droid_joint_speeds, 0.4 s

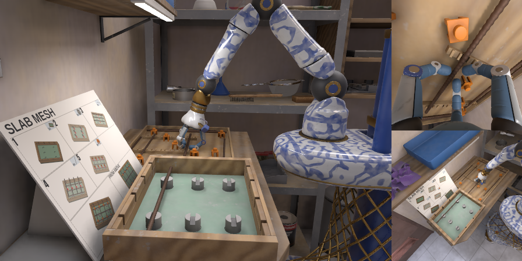R joints 5 35 -4 116 19 13 -25, 544 -59 21, 30 0 -95, 95 0 30, 23, tips 0 -20 133, 17 10 133, -17 10 133. Torso joints 527. Base. Camera 448 1049 390, 5 -96 -26, -100 -5 1

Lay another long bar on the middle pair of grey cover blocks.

[0.00, 0.00, 0.00, 0.00, 0.00, 0.00, 0.00, 0.90, 0.000, 0.015, -0.001, -0.010, -0.007, 0.000, 0.011, -0.005, 0.000, 0.000, 0.000, 0.000, 0.000]
